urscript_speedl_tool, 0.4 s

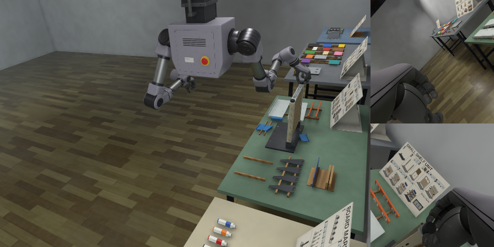R 684 755 1763, -1 100 1, 99 1 -13, 17, tips 15 31 124, 22 63 125, 5 62 125, -12 41 58, -27 39 53. L -44 800 1913, 3 96 27, -58 24 -78, 25, tips 15 -27 124, 22 -67 125, 5 -66 125, -11 -40 66, -27 -38 59. Base. Camera 1095, -5 49 87, 99 10 0

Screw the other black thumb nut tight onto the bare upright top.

speedl(in_tool([-0.002, 0.001, 0.000, -0.01, 0.01, 1.79]), a=5) # right
rq_move(249) # right
set_thumb([-0.001, -0.011, 0.004]) # right
set_index([0.000, 0.005, 0.002]) # right
set_middle([0.000, 0.006, 0.001]) # right
set_ring([0.000, 0.002, -0.003]) # right
set_little([0.000, 0.001, -0.003]) # right
speedl(in_tool([0.000, 0.000, 0.000, 0.00, 0.00, 0.00]), a=5) # left
rq_move(189) # left
set_thumb([0.000, 0.000, 0.000]) # left
set_index([0.000, 0.000, 0.000]) # left
set_middle([0.000, 0.000, 0.000]) # left
set_ring([0.000, 0.000, 0.000]) # left
set_little([0.000, 0.000, 0.000]) # left
set_base([0.000, 0.000, 0.000])
